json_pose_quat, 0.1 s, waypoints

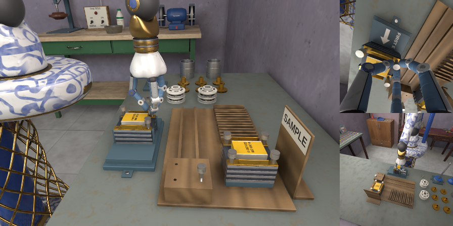R 438 -51 94, 0 1 -100, 99 -11 0, 12, tips 0 -14 146, 13 8 146, -11 8 146. Base. Camera 541 -579 355, -9 88 -47, 100 8 -3
{"arm": {"position": [0.438, -0.051, 0.094], "rotation": [0.002, -0.744, -0.668, -0.003], "gripper": 0.012, "thumb": [0.000, -0.014, 0.146], "index": [0.013, 0.008, 0.146], "middle": [-0.011, 0.008, 0.146]}, "base": [0.000, 0.000, 0.000]}

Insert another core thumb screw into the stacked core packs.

{"arm": {"rotation": [0.003, -0.931, -0.364, -0.001], "gripper": 0.000, "thumb": [0.000, -0.012, 0.145], "index": [0.009, 0.007, 0.144], "middle": [-0.007, 0.003, 0.143]}}
